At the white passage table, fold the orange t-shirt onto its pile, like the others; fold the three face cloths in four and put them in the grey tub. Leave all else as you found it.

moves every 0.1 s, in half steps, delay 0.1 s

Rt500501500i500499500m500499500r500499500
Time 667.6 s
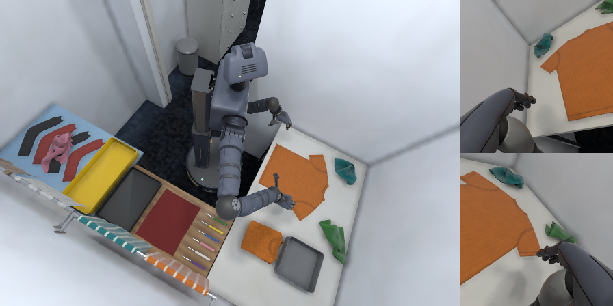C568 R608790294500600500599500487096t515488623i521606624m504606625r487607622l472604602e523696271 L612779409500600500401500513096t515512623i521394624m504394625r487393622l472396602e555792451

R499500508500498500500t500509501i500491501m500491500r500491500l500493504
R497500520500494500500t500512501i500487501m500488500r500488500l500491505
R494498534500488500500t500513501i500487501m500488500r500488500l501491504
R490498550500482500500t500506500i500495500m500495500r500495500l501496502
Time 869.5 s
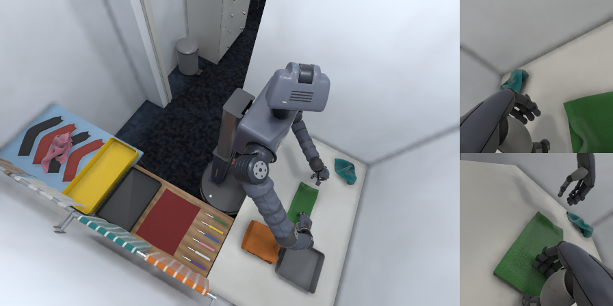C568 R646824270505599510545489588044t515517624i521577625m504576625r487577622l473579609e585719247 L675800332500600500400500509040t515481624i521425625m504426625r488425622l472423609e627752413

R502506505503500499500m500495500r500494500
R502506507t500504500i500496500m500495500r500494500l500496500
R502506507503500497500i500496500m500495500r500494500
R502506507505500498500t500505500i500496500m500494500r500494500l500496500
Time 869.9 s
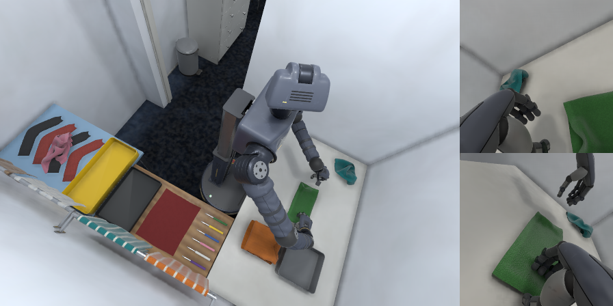C568 R646824270505599511545488588038t515518624i521571625m504571626r487569622l473574609e586720247 L675800332500600500400500509040t515481624i521425625m504426625r488425622l472423609e627753413

Ri500496500m500494500r500494500l500496500
R500508506505500498500t500505500i500496500m500494500r500494500l500495500
R502508507t500506500i500496500m500494499r500494499l500495500
R500508506505500498500i500496500m500494499r500494499l500495500
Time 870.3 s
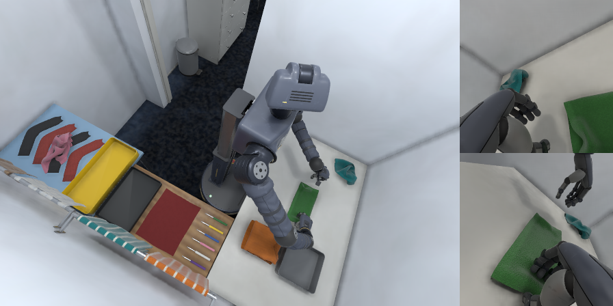C568 R647824271507599513545485588031t515519624i521566625m504564626r487561622l473569609e585721248 L675800332500600500400500509040t515481624i521425625m504426625r488425622l472423609e627753413

R502508507505500498500t500506500i500496500m500494499r500494500l500494500
R501510509508500496500t500507500i500495500m500495500r500495500l500494500
R501510509508498496500t500507500i500495500m500495500r500495500l500494500
R499510508508498496500t500508500i500495500m500495500r500494500l500494500
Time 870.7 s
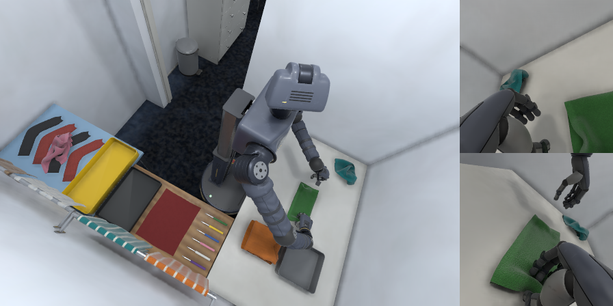C568 R647824272508598516545482587023t515522625i521561625m504558625r487554622l473562610e585722248 L675800332500600500400500509040t515481624i521425625m504426625r488425622l472423609e627752413

R500510511510500495500t500508500i500495500m500494500r500495500l500494500
R501510509510500495500t500509500i500495500m500494500r500496500l500494500
R500512511508500496500t500509500i500494500m500494500l500494500
Rt500510499i499494499m500494499l500495500
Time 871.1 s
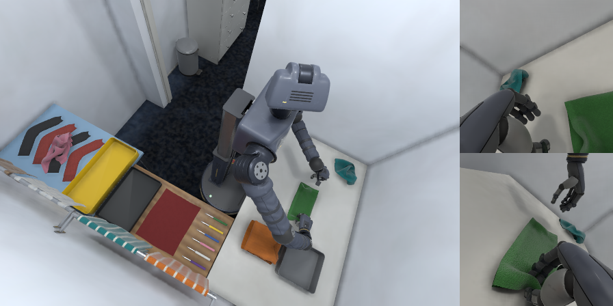C568 R648824273511597521544476587012t515528625i522556626m504553626r487548622l472554610e584724250 L675800332500600500400500509040t515481624i521425625m504426625r488425622l472423609e627753413

R499512508t499505499i499492499
Rt500514496m501495497
Rt503532488i498483493m501490495
Rt505547477i498475488m502486492
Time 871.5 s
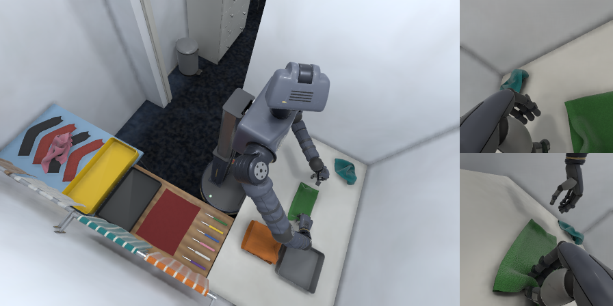C568 R648823273512597522544475586008t515529626i521554626m504550627r487547622l472549610e584725251 L675800332500600500400500509040t515481624i521425625m504426625r488425622l472423609e627753413

Rt507549472i498472485m502484491
hold
Rt504546472i498471485
Rm502484491
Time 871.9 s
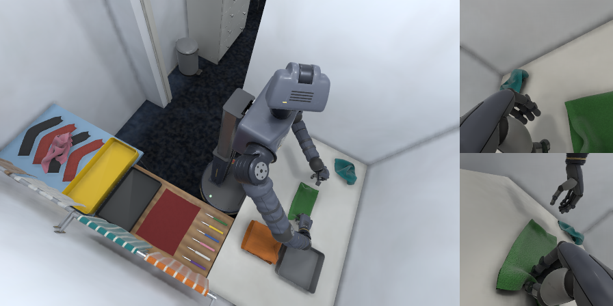C568 R648824274512597523544474586001t519536624i521554626m503550626r487547622l472549610e584726251 L675800332500600500400500509040t515481624i521425625m504426625r488425622l472423609e627753413

hold
Rt504546472
hold
R496502505
R498498506
R500490506497500503500
